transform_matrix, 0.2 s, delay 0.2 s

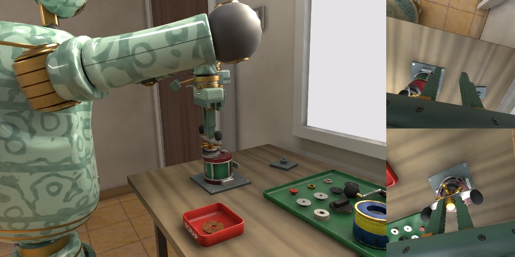R 453 -130 954, 0 -1 -100, 15 99 -1, 19. L 544 11 990, 0 0 -100, 100 2 0, 33. Base. Camera 97 -799 1146, 40 88 -23, 90 -43 -6
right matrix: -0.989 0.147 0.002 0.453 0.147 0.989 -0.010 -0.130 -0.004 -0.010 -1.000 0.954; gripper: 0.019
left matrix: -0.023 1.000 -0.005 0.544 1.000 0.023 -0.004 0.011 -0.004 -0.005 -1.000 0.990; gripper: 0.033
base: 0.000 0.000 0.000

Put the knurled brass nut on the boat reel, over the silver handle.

right matrix: -0.989 0.146 0.002 0.453 0.146 0.989 -0.011 -0.130 -0.003 -0.010 -1.000 0.950; gripper: 0.000
